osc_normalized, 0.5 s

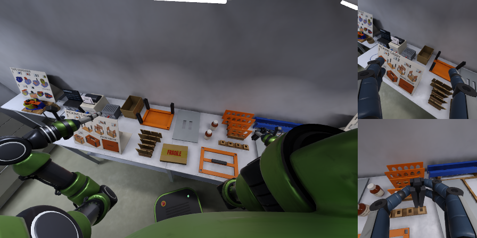R 338 -617 274, 73 -43 -53, -49 -87 3, 19, tips 0 -18 144, 12 18 146, -12 18 146. L 524 332 489, 84 0 -54, 0 -100 0, 126, tips 0 75 145, 12 -74 147, -12 -74 147. Base. Camera 103 -19 922, 57 -14 -81, -24 -97 0

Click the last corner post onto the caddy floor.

[0.342, 0.602, 0.161, -0.001, -0.002, -0.005, 0.93, 0.000, 0.000, 0.000, 0.000, 0.000, 0.000, 0.000, 0.000, 0.000, 0.001, 0.000, -0.001, 0.000, 0.000, 0.000, -1.00, 0.000, 0.000, 0.000, 0.000, 0.000, 0.000, 0.000, 0.000, 0.000, 0.000, 0.000, 0.000]
